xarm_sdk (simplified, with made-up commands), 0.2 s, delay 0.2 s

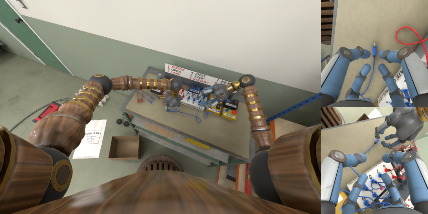R 563 -303 216, 0 71 -70, 100 0 0, 58, tips 0 -39 179, 39 0 179, 0 39 179, -39 0 178. L 569 -94 93, 0 1 -100, 74 68 0, 34, tips 0 27 179, 27 0 179, 0 -27 179, -27 0 179. Base. Head 0 60. Camera 104 -4 919, 50 0 -87, 0 -100 0
right.set_servo_cartesian([563.5, -302.7, 216.0, 179.7, -45.3, 90.3])
right.set_gripper_position(252)
right.move_thumb(0.0, -38.6, 179.0)
right.move_index(39.0, -0.1, 179.3)
right.move_middle(0.4, 39.0, 178.9)
right.move_ring(-39.1, 0.0, 178.5)
left.set_servo_cartesian([569.0, -94.5, 93.4, 179.9, -0.3, 132.7])
left.set_gripper_position(147)
left.move_thumb(0.0, 26.6, 178.9)
left.move_index(27.2, 0.3, 179.1)
left.move_middle(0.0, -26.8, 178.7)
left.move_ring(-26.8, 0.2, 179.0)
base.move(0.0, 0.0, 0.0)
head.move(0.0, 60.0)

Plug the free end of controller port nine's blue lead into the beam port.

right.set_servo_cartesian([563.7, -302.4, 216.0, 179.8, -45.3, 90.3])
right.move_thumb(0.0, -38.4, 179.0)
right.move_index(38.5, -0.2, 179.4)
right.move_middle(0.0, 39.5, 179.5)
right.move_ring(-39.0, 0.0, 178.5)
left.set_servo_cartesian([571.6, -69.4, 45.5, 179.5, -0.1, 130.5])
left.set_gripper_position(148)
left.move_index(26.9, 0.3, 178.9)
left.move_middle(0.2, -27.3, 179.4)
left.move_ring(-26.6, 0.3, 179.1)
base.move(-0.1, 0.0, 0.0)
head.move(0.1, 60.0)
